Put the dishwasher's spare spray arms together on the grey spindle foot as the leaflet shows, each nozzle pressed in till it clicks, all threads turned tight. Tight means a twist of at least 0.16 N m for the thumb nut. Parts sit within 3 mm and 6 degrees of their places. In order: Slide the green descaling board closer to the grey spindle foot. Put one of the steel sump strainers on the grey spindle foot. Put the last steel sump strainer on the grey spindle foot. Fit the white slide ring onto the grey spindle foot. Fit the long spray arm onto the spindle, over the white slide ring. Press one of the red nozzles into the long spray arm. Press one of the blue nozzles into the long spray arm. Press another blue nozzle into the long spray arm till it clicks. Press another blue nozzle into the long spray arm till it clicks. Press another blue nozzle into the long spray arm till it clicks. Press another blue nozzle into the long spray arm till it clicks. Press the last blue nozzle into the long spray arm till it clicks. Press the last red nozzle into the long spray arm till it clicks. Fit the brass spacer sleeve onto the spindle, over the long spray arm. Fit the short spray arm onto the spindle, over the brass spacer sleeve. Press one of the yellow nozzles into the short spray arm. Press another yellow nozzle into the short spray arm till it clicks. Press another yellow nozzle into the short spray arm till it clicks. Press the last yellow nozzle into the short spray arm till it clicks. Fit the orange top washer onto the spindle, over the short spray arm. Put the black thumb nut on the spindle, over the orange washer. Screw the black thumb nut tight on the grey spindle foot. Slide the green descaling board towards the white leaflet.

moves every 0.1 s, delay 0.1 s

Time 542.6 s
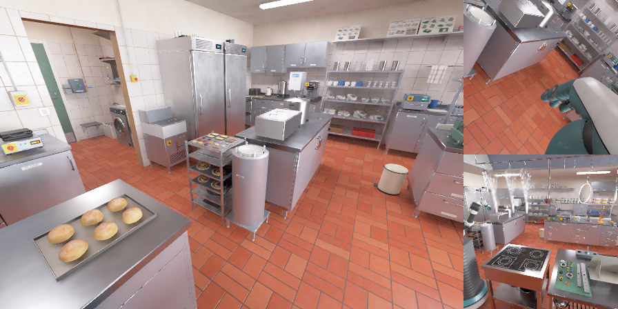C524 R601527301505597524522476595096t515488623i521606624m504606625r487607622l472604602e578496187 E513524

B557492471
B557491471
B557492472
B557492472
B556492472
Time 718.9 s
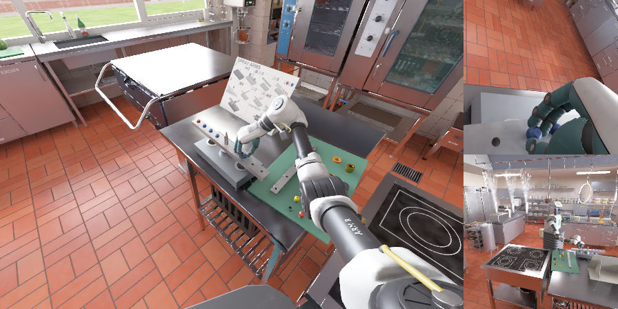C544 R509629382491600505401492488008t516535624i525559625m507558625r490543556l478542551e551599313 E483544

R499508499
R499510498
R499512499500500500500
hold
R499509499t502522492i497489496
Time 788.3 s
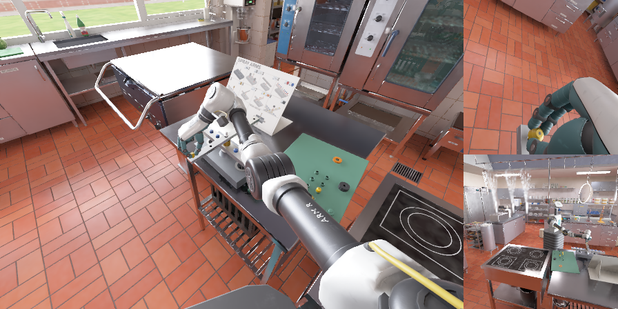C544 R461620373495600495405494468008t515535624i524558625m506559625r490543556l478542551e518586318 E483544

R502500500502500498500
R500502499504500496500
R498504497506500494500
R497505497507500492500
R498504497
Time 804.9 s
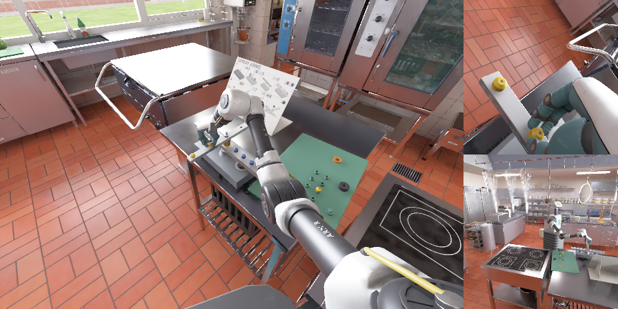C544 R476620387504600505410501544008t515536624i524558625m505559625r490543556l478542551e528601312 E483544

R501493499497500503500t499499500i500501500m500501500
R500496498t499497500i500502500m500503500
R499496498t500495500i500504500m500505500
R499490498501500498500t500493500i500507500m500507500r500498503l500498504
R498484499502500497500t500495500i499507500m501505500l500499503
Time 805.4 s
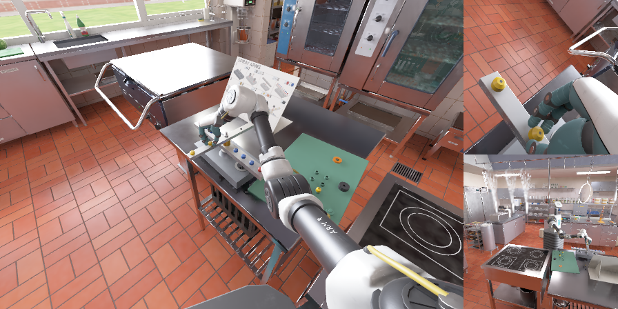C544 R477618387497600499410498544014t515532624i525561625m505563625r490543556l478542551e530599314 E483544

R498486498i499504500m501501500r500498507l501498506
Rr500500504
Rr500500503l500500503
R500498499r500500502l500500502
Rr500500502l500500502
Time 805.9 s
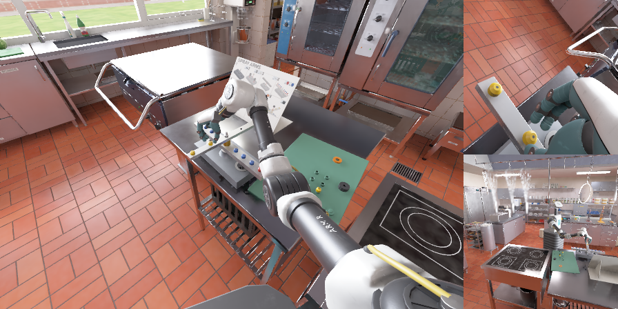C544 R476614387500600500410500544024t515527624i524567625m506566625r490541563l479539557e529598314 E483544

Rr500500502
R498498500r500500502
R489497504
R482497508r500499501
R485499506
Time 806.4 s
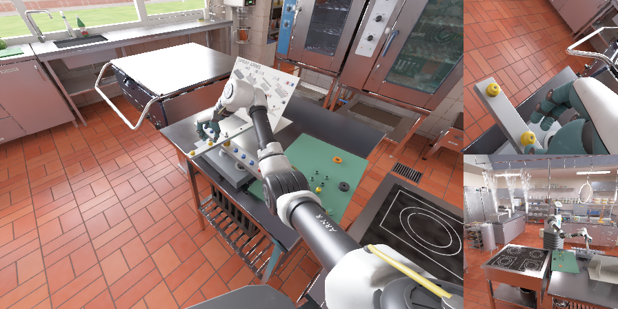C544 R475614388500600500410500544024t515527624i524567625m506566625r490541565l478539559e528596315 E483544

R493503502
R498507498
R498509497
R499512497
R500514498
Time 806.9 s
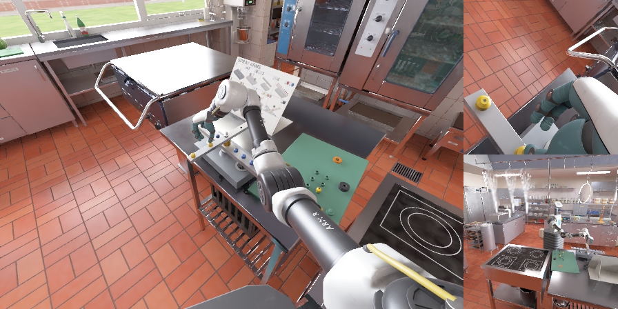C544 R471616390500600501410499544023t515528624i524567625m506566625r490540566l478539559e525595315 E483544

R500513499
R500511499t501498501
R499505499
R499499499t501497502
R500494500t502496502
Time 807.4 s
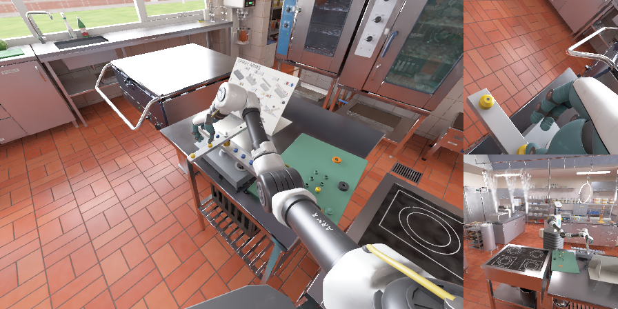C544 R471617390500600501410500544022t514529624i524567625m506566625r490540566l478539559e525595316 E483544

R502489500
R505484497
R507481494t500501500
R510485492t499501499
R511490493
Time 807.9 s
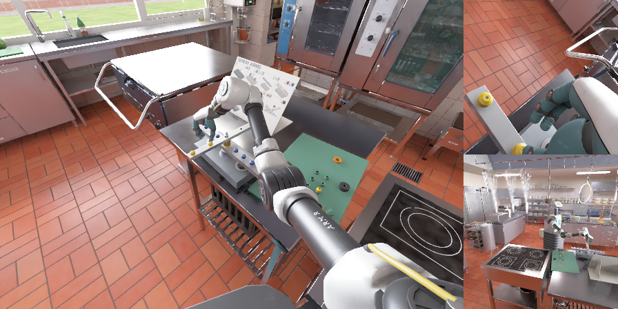C544 R473611389500600501410499544025t516526625i524567625m506566625r490540566l478539559e527594316 E483544

R508495495t499501499
hold
R499498498
hold
hold
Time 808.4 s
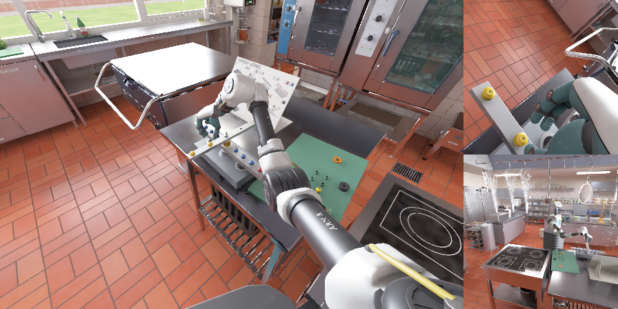C544 R476610388500600500410499544024t515527624i524567625m506566625r490540566l478539559e528595316 E483544

hold
hold
R500498498
hold
hold
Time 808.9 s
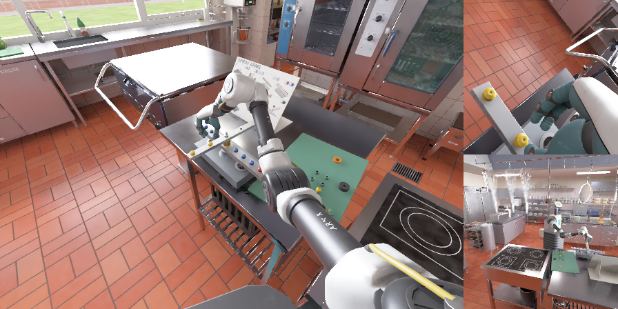C544 R476609387500600500410500544024t515528624i524567625m506566625r490540566l478539559e528595316 E483544

hold
R513498494500499500500t500499500m500501500
R527499490500497500500
R541502486500495500500
R547505484500494500500
R551508483500494500500
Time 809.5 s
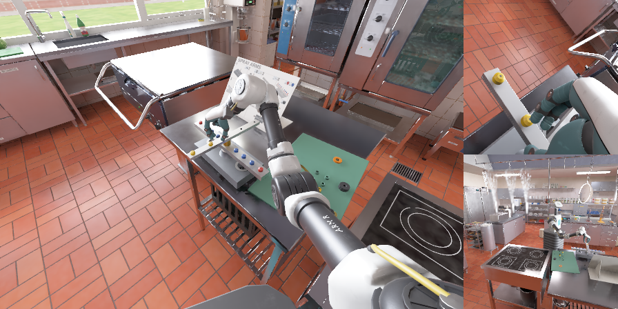C544 R489610384500600501408499540025t515527624i524567625m506567625r490540566l478539559e540600313 E483544

R550509483500494500500
R550510482499494499500
R549510482499494499500
R549511483500494500500
R550512483500494500500
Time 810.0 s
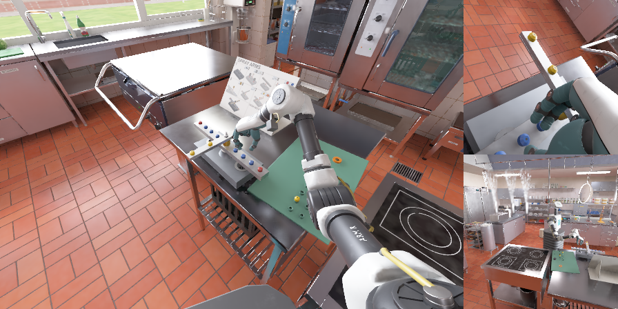C544 R514616375500600501405500530025t515527624i524567625m506567625r490540566l478539559e562604306 E483544

R550512483500494500500
R549512483499494500500
R549512483499494499500
R549512483500494499500
R549513483500494500500
